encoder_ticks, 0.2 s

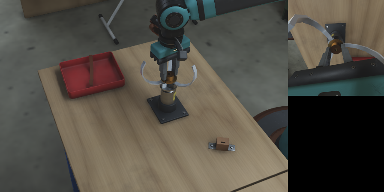R joints 10 -5 108 0 77 63, 593 -91 154, 0 0 -100, 95 30 0, 31. Camera 906 810 988, -18 -69 -70, -97 25 0
2159,1991,3275,2048,2926,2764,31

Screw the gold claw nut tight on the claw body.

2158,1990,3275,2048,2926,2526,46
